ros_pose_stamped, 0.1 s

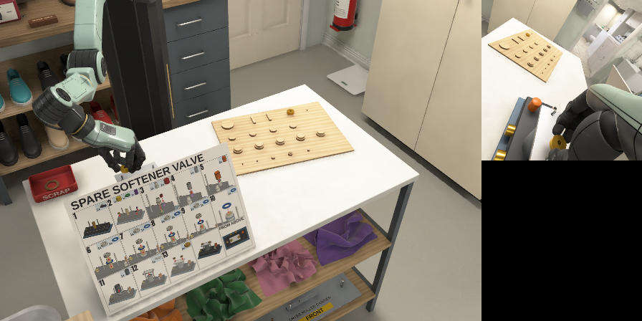R 658 280 180, -1 0 -100, -38 93 0, 19, tips 20 38 148, 30 76 149, 8 76 149, -13 51 67. Base. Camera 1536 791 1042, -73 -16 -66, -20 98 -1
pose: {position: {x: 0.6581, y: 0.2799, z: 0.1798}, orientation: {x: 0.193, y: -0.981, z: -0.002, w: 0.003}}
gripper: {position: 0.0190}
thumb: {thumb_x: 0.0197, thumb_y: 0.0378, thumb_z: 0.1482}
index: {index_x: 0.0303, index_y: 0.0761, index_z: 0.1494}
middle: {middle_x: 0.0084, middle_y: 0.0757, middle_z: 0.1494}
ring: {ring_x: -0.0134, ring_y: 0.0514, ring_z: 0.0674}
base: {forward: 0.0000, left: 0.0000, turn_left: 0.000}

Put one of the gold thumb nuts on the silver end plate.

pose: {position: {x: 0.6662, y: 0.2706, z: 0.1797}, orientation: {x: 0.197, y: -0.980, z: 0.002, w: 0.000}}
gripper: {position: 0.0042}
thumb: {thumb_x: 0.0200, thumb_y: 0.0506, thumb_z: 0.1442}
index: {index_x: 0.0294, index_y: 0.0703, index_z: 0.1477}
middle: {middle_x: 0.0082, middle_y: 0.0688, middle_z: 0.1467}
ring: {ring_x: -0.0134, ring_y: 0.0506, ring_z: 0.0679}
base: {forward: 0.0000, left: -0.0001, turn_left: 0.000}
